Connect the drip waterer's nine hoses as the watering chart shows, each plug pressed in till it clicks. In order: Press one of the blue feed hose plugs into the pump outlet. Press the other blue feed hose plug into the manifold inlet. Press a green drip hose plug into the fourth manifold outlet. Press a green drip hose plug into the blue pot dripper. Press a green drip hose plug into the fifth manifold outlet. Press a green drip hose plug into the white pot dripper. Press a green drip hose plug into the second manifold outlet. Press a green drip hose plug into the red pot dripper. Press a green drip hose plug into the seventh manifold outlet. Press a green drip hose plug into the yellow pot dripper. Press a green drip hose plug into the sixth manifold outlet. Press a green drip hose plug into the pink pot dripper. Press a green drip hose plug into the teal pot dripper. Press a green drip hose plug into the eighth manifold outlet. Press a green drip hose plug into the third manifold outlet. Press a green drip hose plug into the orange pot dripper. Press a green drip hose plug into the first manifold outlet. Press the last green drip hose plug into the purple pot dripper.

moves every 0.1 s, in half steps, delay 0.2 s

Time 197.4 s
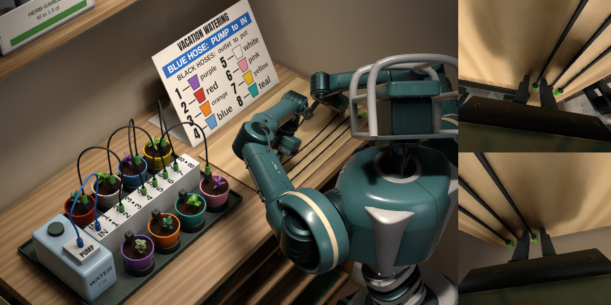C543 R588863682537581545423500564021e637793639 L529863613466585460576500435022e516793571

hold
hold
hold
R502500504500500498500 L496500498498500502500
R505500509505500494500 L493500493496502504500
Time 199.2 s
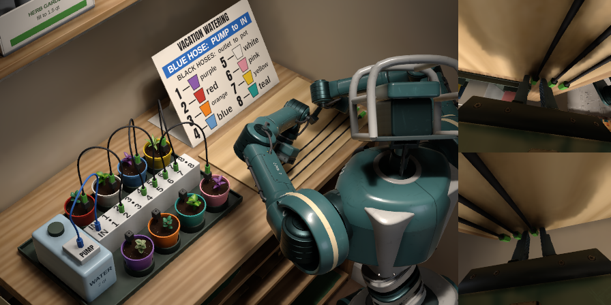C543 R594863689547569556423500564021e634794639 L523863606455574449574500433017e518795572

hold
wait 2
R500498500 L500498500
R498490498498500502500 L500486500502500498500
R496478496495500506500 L502472500506498497500
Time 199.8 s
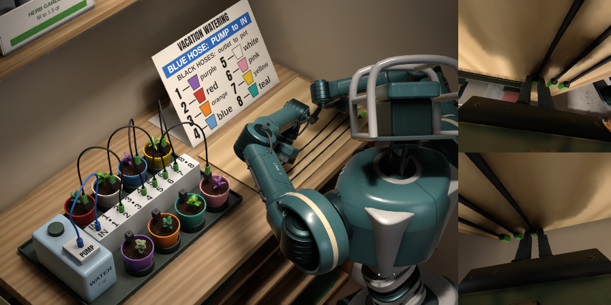C543 R593863689547569556423500564013e634793639 L523863606455573449574500433014e518795572

R487464489493500507500 L501456490511494491500
R478454480489502511500 L500444480515492488500e444430474
R463456470485504512500 L496444465520486484500e430416458
R454462463484504514500 L493452453524482480500e416428443
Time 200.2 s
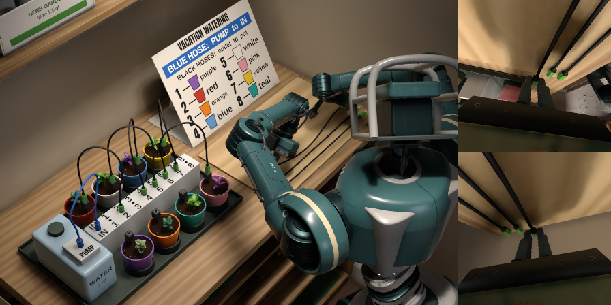C543 R590855686543575550424500565013e636789640 L523853603463582456577501437014e509785569

R446472458484504514500 L492458447526480479500
R442476456482504514500 L492460447526480481500
R441480453482506516500 L489462451526480483500
R441482453482506516500 L487464454528482483500e423486411
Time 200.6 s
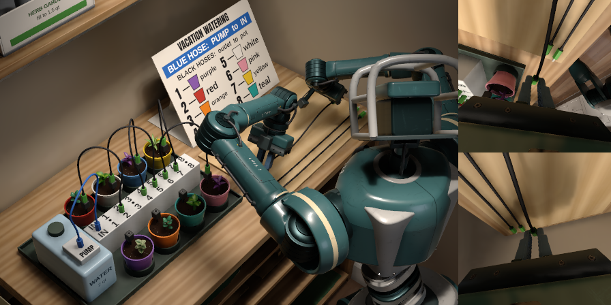C543 R579849677536584540426500567013e632786639 L522845593479592468585501447014e491772554

R438484455482504516500 L484464458530484483500
R438486455484504516500 L482466460530484483500
R440486455484504518500 L480466462530484485500
R440486455482504518500 L474468463532484487500
